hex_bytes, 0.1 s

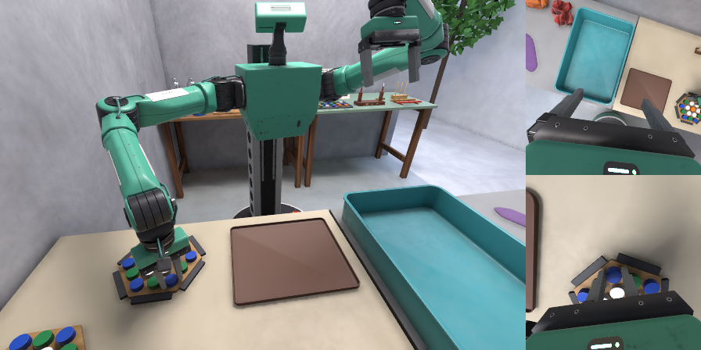R -226 503 382, 0 100 1, -78 0 -63, 30. L 288 83 577, 13 92 -36, -96 3 -27, 110. Base. Camera 1313, 0 50 87, 100 1 0

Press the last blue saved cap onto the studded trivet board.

8018017C2800800800FF7800800800800800800000800800800
